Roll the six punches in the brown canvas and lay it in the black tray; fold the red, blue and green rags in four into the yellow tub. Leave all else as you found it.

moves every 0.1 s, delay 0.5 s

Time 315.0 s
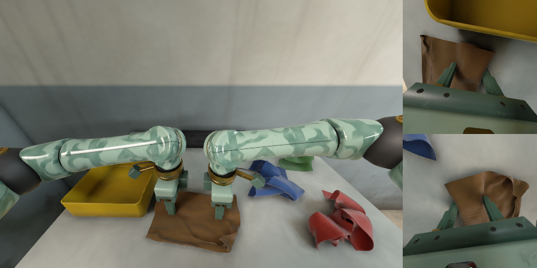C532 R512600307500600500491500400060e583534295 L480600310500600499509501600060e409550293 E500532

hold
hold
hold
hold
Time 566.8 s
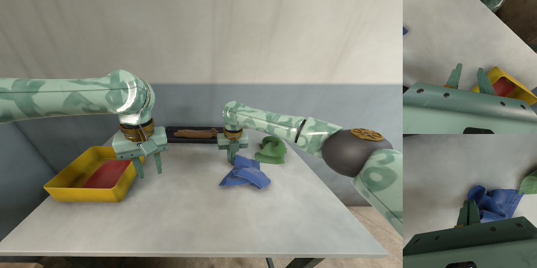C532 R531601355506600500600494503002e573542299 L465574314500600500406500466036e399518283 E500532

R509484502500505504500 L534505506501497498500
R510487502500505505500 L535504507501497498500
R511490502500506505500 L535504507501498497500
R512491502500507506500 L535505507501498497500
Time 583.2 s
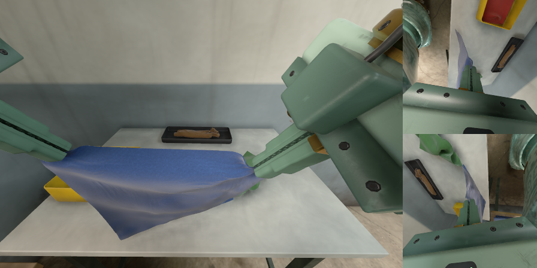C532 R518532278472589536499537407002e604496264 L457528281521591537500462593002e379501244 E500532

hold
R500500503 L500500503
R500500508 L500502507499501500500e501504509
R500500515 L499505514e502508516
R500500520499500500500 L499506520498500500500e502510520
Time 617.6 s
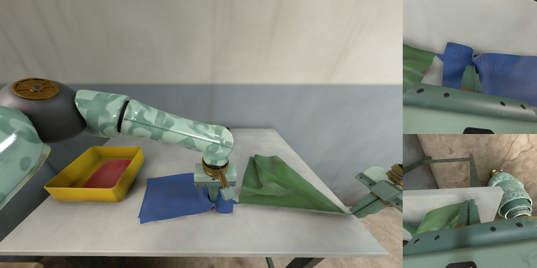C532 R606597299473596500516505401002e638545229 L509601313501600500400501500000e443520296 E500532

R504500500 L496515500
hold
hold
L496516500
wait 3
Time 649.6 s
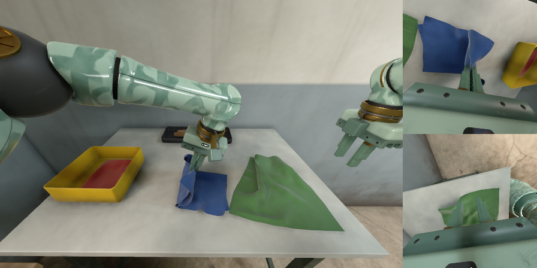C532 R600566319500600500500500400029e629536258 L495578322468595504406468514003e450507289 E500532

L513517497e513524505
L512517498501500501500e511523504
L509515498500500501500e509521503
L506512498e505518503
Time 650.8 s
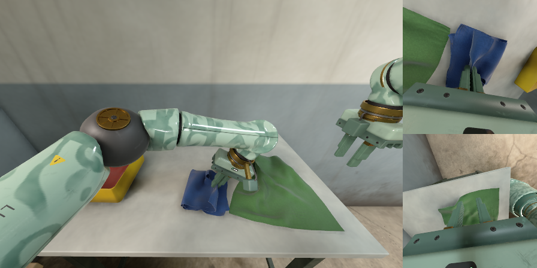C532 R600566319500600500500500400029e629536258 L511595320459591506410458513003e467529293 E500532

L503501500500500496500
hold
L501500499500500498500
hold
hold
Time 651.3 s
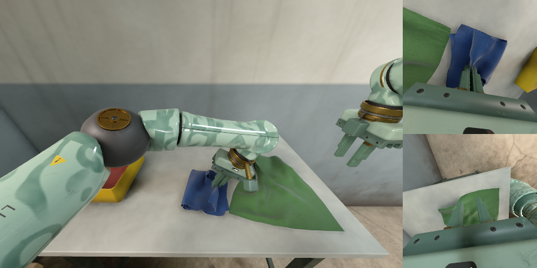C532 R600566319500600500500500400029e629536258 L511595320459591506410459513005e467529293 E500532

hold
L501500499
L502500499499500498500
L504500499499500496500
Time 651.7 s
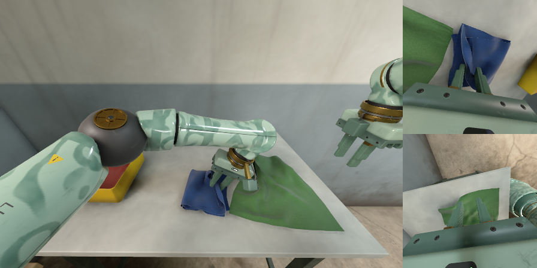C532 R600566319500600500500500400029e629536258 L512595320463593506408462513024e465530293 E500532

L506501499499500495500
L508501498499500494500
L509501498499500493500
L509501498499500493500
L510501498499500493500
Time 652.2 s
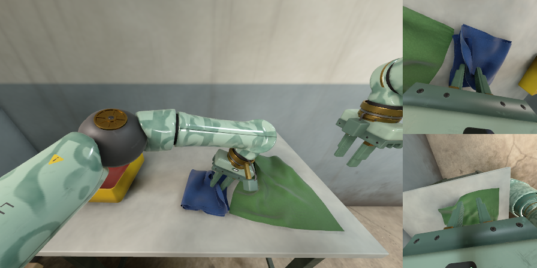C532 R600566319500600500500500400029e629536258 L513596320464593505408464513024e465530294 E500532

L511501498499500493500
L512501497499500493500
L512500498499500493500
L513500498499500492500
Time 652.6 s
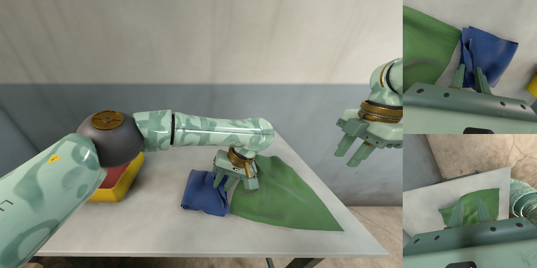C532 R600566319500600500500500400029e629536258 L516596319472596504405472514024e463531295 E500532

L513499498499500492500
L512497498499500493500
L510492498499500494500
L508487498500500494500
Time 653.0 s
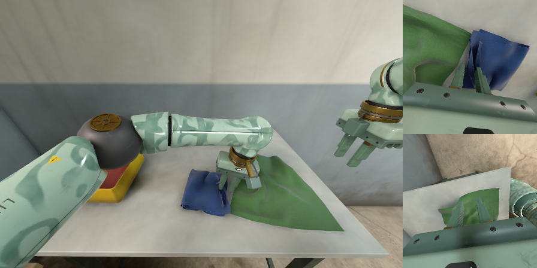C532 R600566319500600500500500400029e629536258 L521597319482598502403482514024e462533295 E500532

L505483500500500496500
L502481502500500497503
L501480504
L500480505
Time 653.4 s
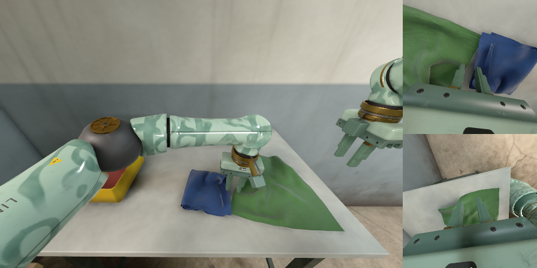C532 R600566319500600500500500400029e629536258 L526596318493600500401493514024e461535296 E500532

L499480506
L499481506
L499483505
L499485505500500500503
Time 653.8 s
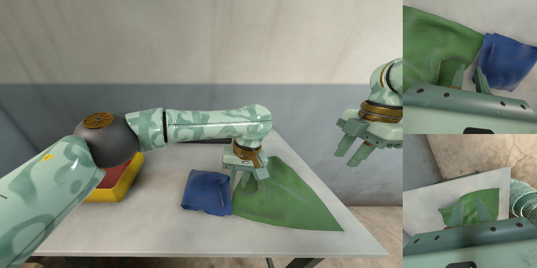C532 R600566319500600500500500400029e629536258 L529590318499600500401499514027e460532296 E500532

L499489503
L499493502
L500496501
L500498500
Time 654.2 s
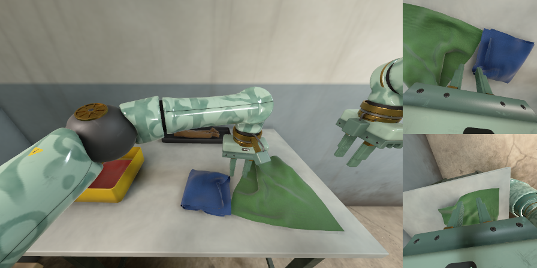C532 R600566319500600500500500400029e629536258 L528582321500600500401500514027e461528295 E500532

hold
hold
hold
hold
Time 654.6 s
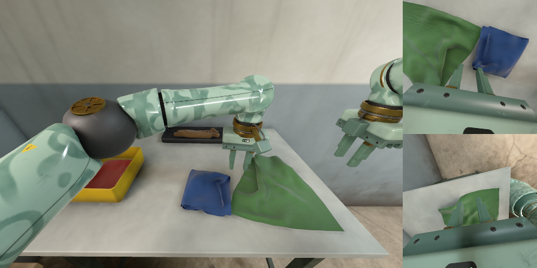C532 R600566319500600500500500400029e629536258 L528577323500600500401500514030e462526294 E500532

L499500499500502500500
L497500499500504500500
L495500498500506500500
L494501498500508500500
L493502498500510500500
L492502498500511500500
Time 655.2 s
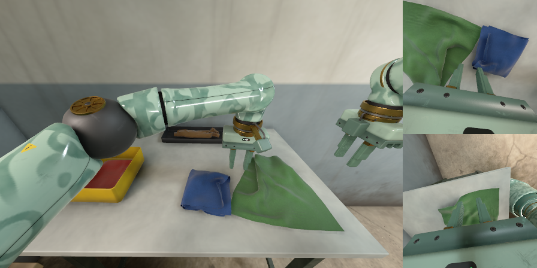C532 R600566319500600500500500400029e629536258 L528576323500600500401500515030e462526294 E500532

L491502498500512500500
L491502497500513500503
L491501497499512500500
L491501498499512500500
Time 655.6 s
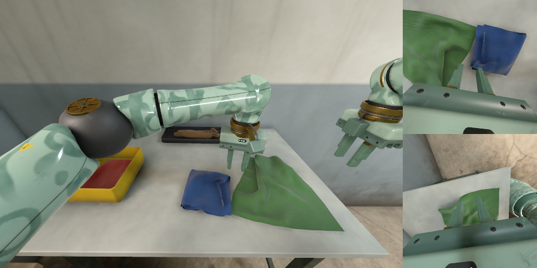C532 R600566319500600500500500400029e629536258 L526577322500600500403500525030e460527295 E500532

L491502498500512501500
L492502497500512500500
L492502497500512500500
L491502498500512500500
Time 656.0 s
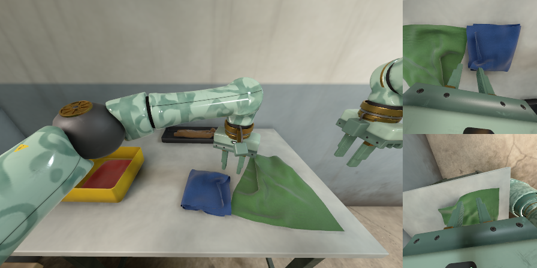C532 R600566319500600500500500400029e629536258 L523578321500600500409500542033e455528296 E500532

L491502498500512500500
L491502498500512500500e492509503
L491501497500512500500
L491502497500512500503
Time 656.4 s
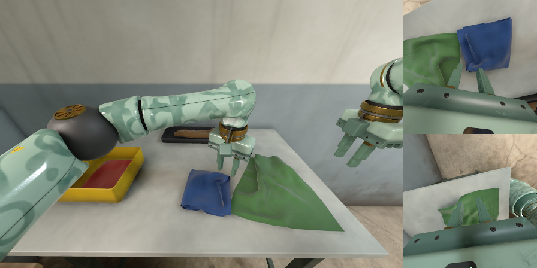C532 R600566319500600500500500400029e629537258 L519579321500600500418500557033e451530297 E500532

L492502497500512500500
L491502498500512501500
L491502498500513501500
L492503498499512500500
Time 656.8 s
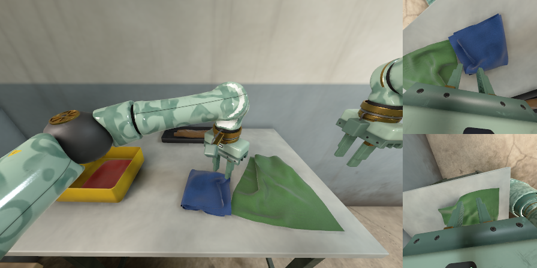C532 R600566319500600500500500400029e629536258 L515580320500600500430500571033e447533298 E500532

L493504498499512500500
L494505499500512500500
L495505499500512500500
L495505499500512500500
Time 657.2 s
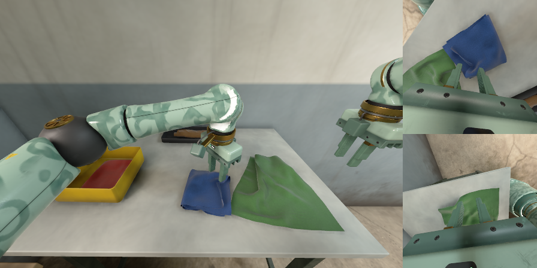C532 R600566319500600500500500400029e629536258 L511581319500600500444500583036e443536299 E500532

L495506499500512500500
L495507499500512500500
L495506499500512500500
L495506498500512500500e497512500
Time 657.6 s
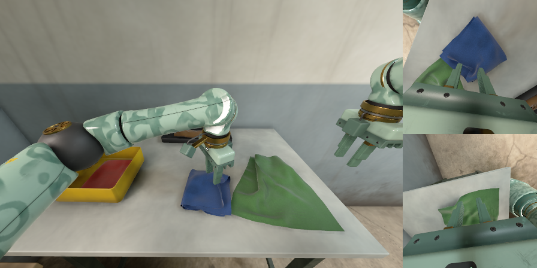C532 R600566319500600500500500400029e629536258 L509583319500600500460500592036e440539299 E500532

L495505499500512500500e497512500
L495506499500512500500e497511500
L495506499500512500500e497509500
L495506498500512500500e497509499
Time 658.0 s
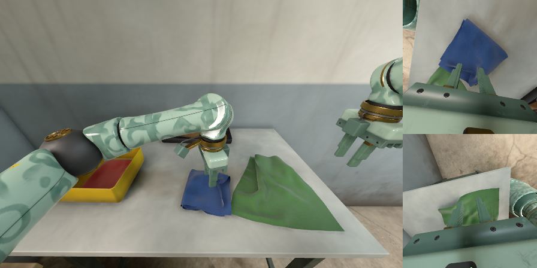C532 R600566319500600500500500400029e629536258 L506586319500600500478500598036e438543300 E500532

L496506499500511500500e497510499
L497508499500510500500
L499513499500507500500
L502517498500504501500
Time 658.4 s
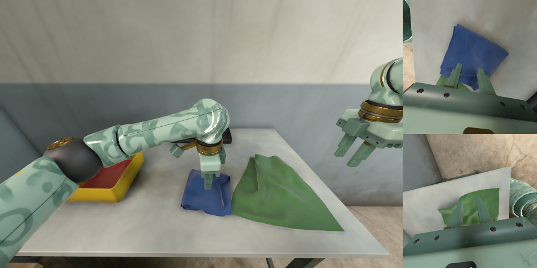C532 R600566319500600500500500400029e629536258 L504588318500600500496500600036e436548300 E500532

L504515498
L504511499
L502505499
hold
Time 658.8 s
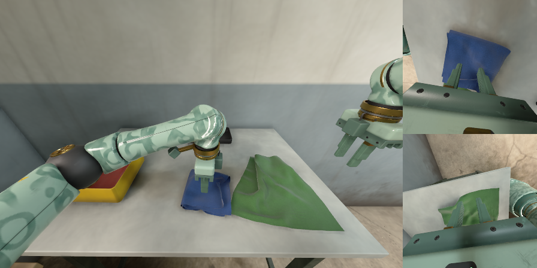C532 R600566319500600500500500400029e629536258 L503592318500600500512500599036e435552299 E500532

hold
hold
L502500500
L505500499
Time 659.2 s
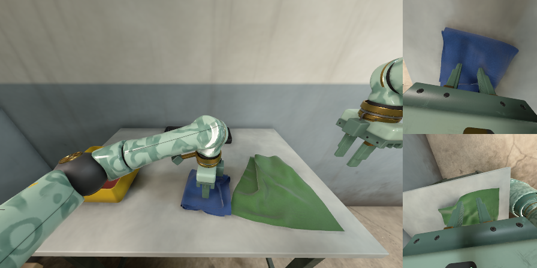C532 R600566319500600500500500400029e629536258 L504598318499600500514501599036e436557299 E500532

L510499498
L514499498
L517499497501500499500
L519499497
L520499497e519503498
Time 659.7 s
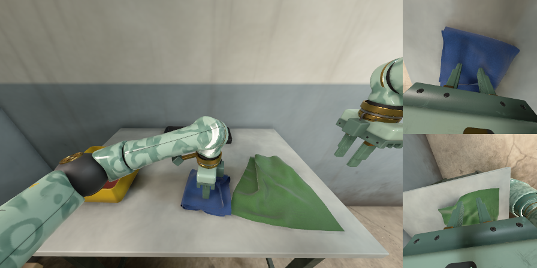C532 R600566319500600500500500400029e629536258 L505598318499600500514500599036e437557299 E500532

L520499497
L518497497
L515493498500499499500
L511487499500497499500
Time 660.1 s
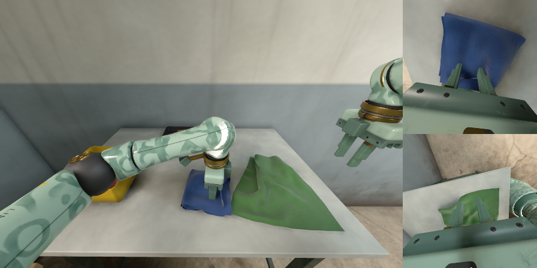C532 R600566319500600500500500400029e629536258 L510598317500600500514500599036e442557299 E500532

L507483500501496500500
L505482502501495500500
L503483503500494500500
L501484505500493500500
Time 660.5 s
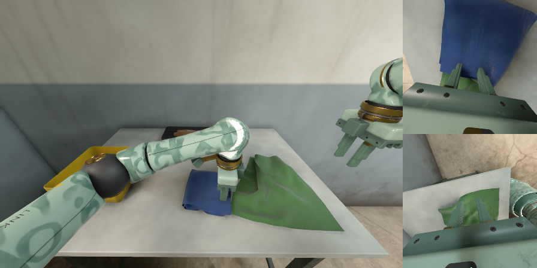C532 R600566319500600500500500400029e629536258 L519598316500600500514500599036e450557298 E500532

L500484507500493500500
L500484507500493500500
L501485506500493499500
L501485507500493499500
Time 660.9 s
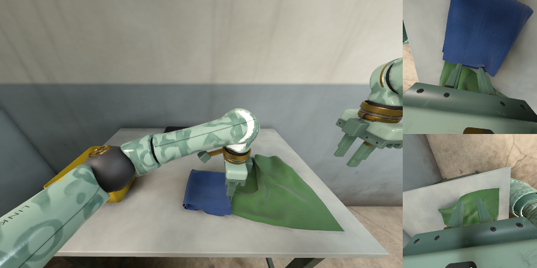C532 R600566319500600500500500400029e629537258 L522591316500600501508499600036e453551298 E500532

L500485507500493500500
L500487506500493500500
L500488505500494500500
L500491503500496500500
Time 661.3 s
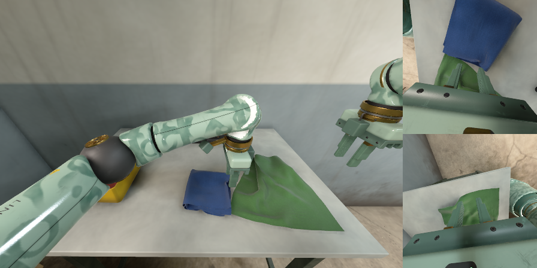C532 R600566319500600500500500400029e629537258 L523585319500600500498500600036e455545298 E500532

L500494502501497500500
hold
hold
hold
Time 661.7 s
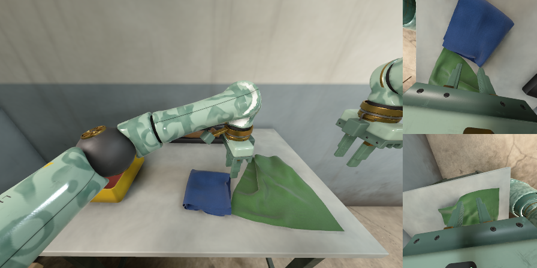C532 R600566319500600500500500400029e629537258 L523579322501600500487500599036e456540298 E500532

B501497500
B504487500
B507474499
B511461499
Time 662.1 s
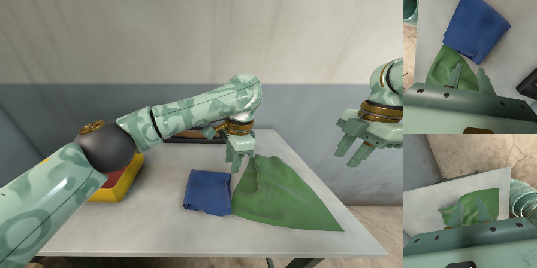C532 R600566319500600500500500400029e629536258 L523576323501600500483500598036e457538297 E500532

B514450499
B516444499
B516442499
B516443499
B515447499
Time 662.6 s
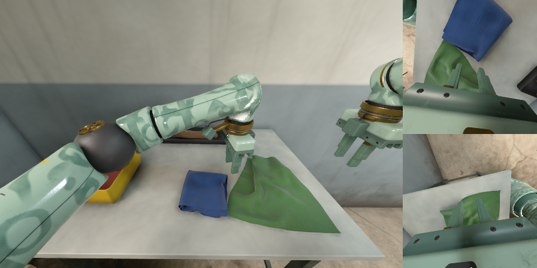C532 R600566319501600500500500400029e630537258 L523576323501600500483500599036e458538297 E500532

B513457499
B510467500
B505481500
hold
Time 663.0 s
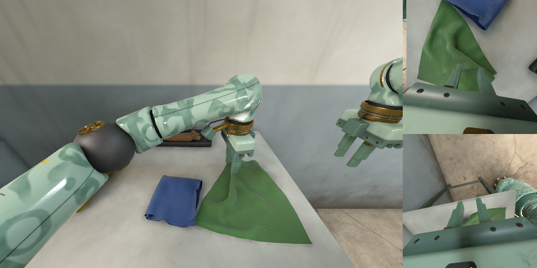C532 R600566319500600500500500400029e629536258 L523576323501600500483500598036e457538297 E500532

hold
hold
hold
hold
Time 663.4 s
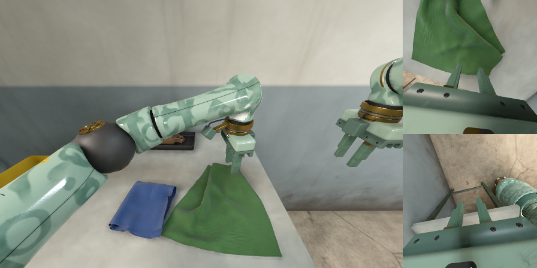C532 R600567319500600500500500400029e628536257 L523577323500600500483500598036e456538297 E500532

hold
hold
hold
hold
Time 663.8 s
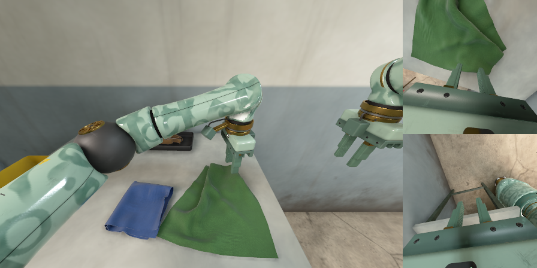C532 R600566319500600500500500400029e629537258 L523576323501600500483500598036e457538297 E500532

R497499501500498500500 L498499501
R494500503500496500500 L496499502500501500500
R490501506500493500500 L494500504
R487501508500491500503 L493500506500502500500
